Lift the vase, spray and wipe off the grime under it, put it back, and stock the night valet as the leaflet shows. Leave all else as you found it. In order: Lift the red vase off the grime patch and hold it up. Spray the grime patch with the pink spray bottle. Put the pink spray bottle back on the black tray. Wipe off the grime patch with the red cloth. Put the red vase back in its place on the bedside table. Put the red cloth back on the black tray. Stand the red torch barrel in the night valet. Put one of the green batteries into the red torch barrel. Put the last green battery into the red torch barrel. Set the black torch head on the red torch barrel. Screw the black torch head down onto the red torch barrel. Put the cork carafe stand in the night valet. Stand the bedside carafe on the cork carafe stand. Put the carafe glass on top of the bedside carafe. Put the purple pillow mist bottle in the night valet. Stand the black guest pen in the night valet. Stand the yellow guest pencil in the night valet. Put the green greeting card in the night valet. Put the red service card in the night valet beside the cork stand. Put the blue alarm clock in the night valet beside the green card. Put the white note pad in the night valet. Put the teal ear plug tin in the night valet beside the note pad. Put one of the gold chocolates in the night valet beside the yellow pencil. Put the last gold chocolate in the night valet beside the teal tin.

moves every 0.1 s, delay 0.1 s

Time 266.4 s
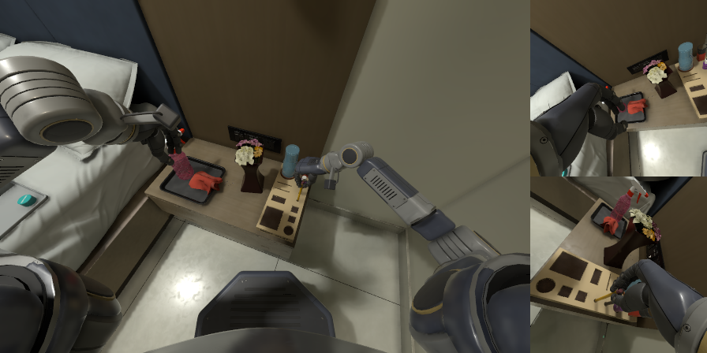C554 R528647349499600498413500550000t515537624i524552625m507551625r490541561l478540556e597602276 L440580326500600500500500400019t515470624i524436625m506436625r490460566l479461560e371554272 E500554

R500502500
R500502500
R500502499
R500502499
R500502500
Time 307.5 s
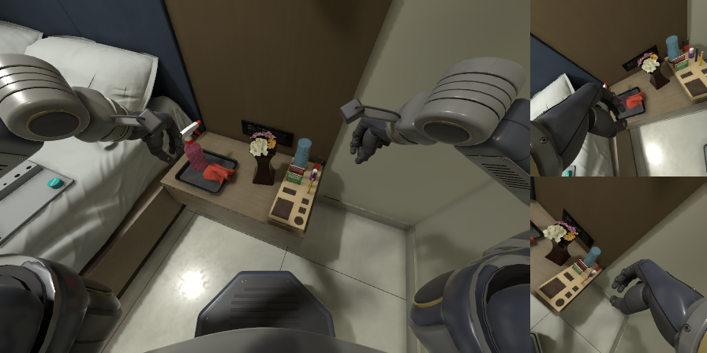C554 R547581326500600500514500599012t515533624i523560625m507560626r490541566l478539559e615561277 L440581327500600500483500401012t515467624i523440626m506440625r490459566l479461559e370552266 E500554

B519532551
B521537557
B522540563
B524543568
B525546573
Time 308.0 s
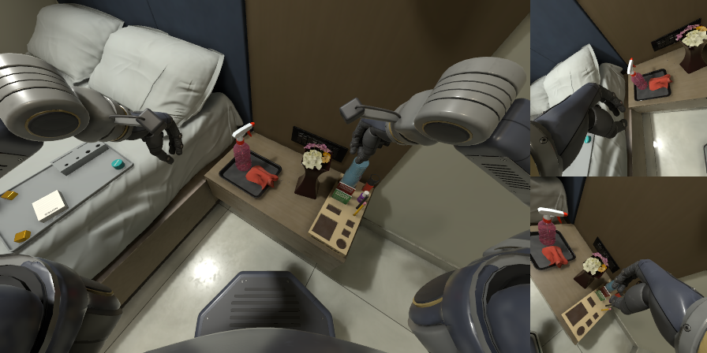C554 R547581326500600500514500599012t515533624i523560625m507560626r490541566l478539559e616560275 L440581326500600500483500401012t515467624i523440626m506440625r490459566l479461559e372552267 E500554

B526549576
B527550578
B527550579
B527550579
B527549578
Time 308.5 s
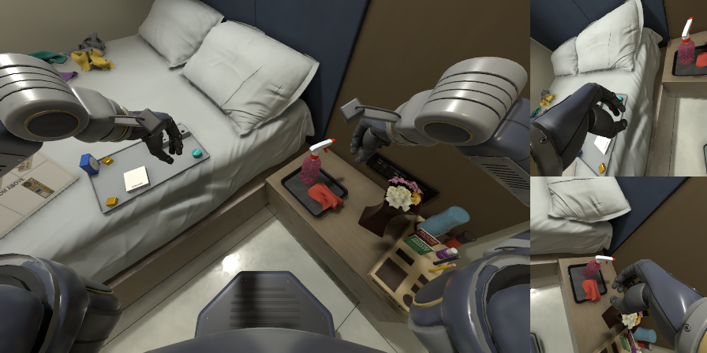C554 R547581326500600500514500599012t515533624i523560625m507560626r490541566l478539559e617560274 L440581326500600499483500401012t515467624i523440626m506440625r490459566l479461559e373552267 E500554

B526548576
B525546573
B524543568
B522540563
B520536557
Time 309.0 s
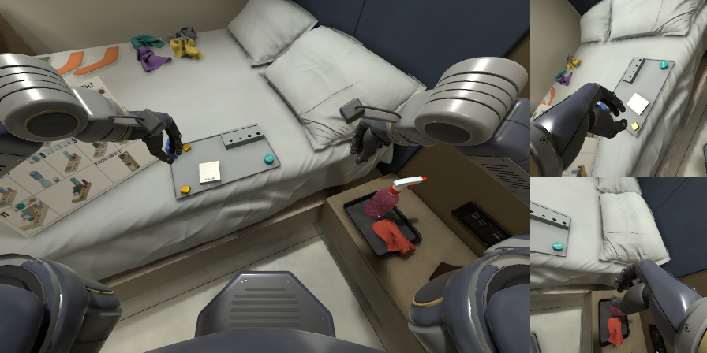C554 R547581326501600500514500599012t515533624i523560625m507560626r490541566l478539559e617560275 L440581326500600500483500401012t515467624i523440626m506440625r490459566l479461559e372552266 E500554

B518531550
B516526543
B513521535
B509516526
B506511517
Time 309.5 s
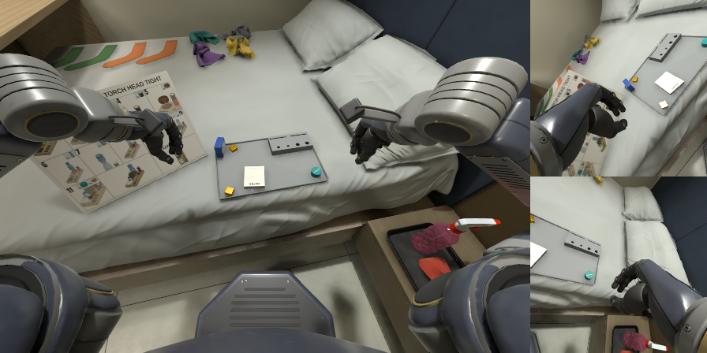C554 R548581326501600500514500599012t515533624i523560625m507560626r490541566l478539559e615560278 L440581326501600500483500401012t515467624i523440626m506440625r490459566l479461559e370552265 E500554

B503505508
hold
hold
hold
hold
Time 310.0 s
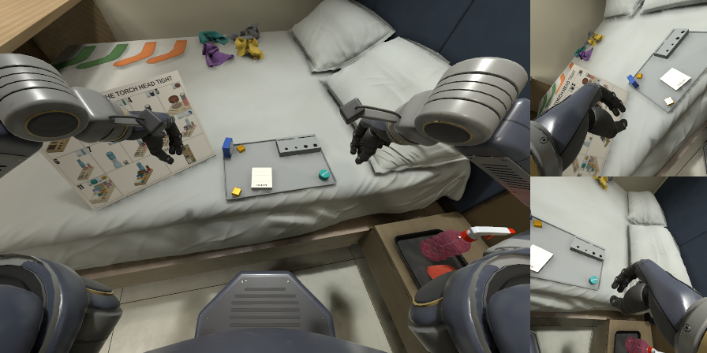C554 R547581326500600500514500599012t515533624i523560625m507560626r490541566l478539559e613560280 L440581326500600500483500401012t515467624i523440626m506440625r490459566l479461559e368552265 E500554

R485505508502493501500t500499500i500501500m500502500e500496502 Lt500501500i500498500m500498500
R471510516504485503500t500490500i500510500m500510500e497498506 Lt500510500i500490500m500489500
R466511519504482503500t500486500i500514500m500514500e494508512 Lt500518500i500482500m500481500
R466511520504482503500 Lt500525500i500476500m500475500
R466511520505483504500e487524516 Lt500526500i500475500m500475500
